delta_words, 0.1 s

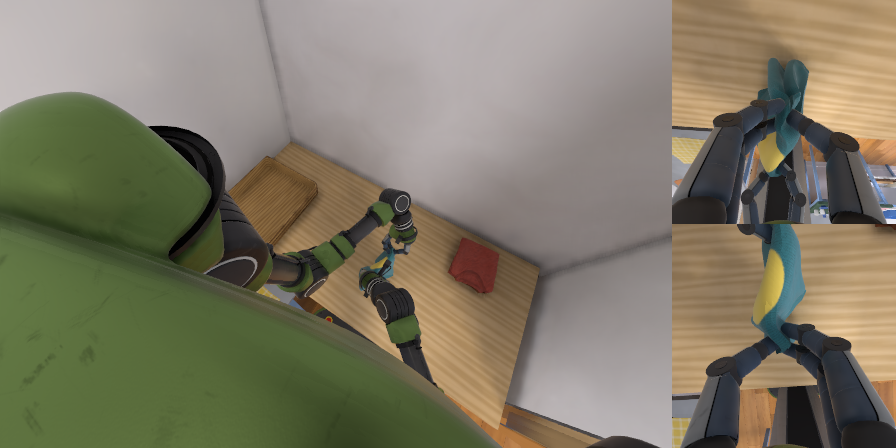R 140 807 195, 23 91 35, 83 0 -55, 0, tips 0 -11 143, 12 5 146, -12 2 146. L 211 807 301, -12 98 -17, 83 0 -56, 0, tips 0 9 144, 12 -7 146, -12 -8 146. Base. Camera 1022, 0 89 45, 100 0 0

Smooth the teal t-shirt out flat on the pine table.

R right 16 up 29 near 2 cw 1t500520490i500482491m500483491 L right 16 up 28 near 2 tipaway 0t500481490i500516492m500516492 B500500500
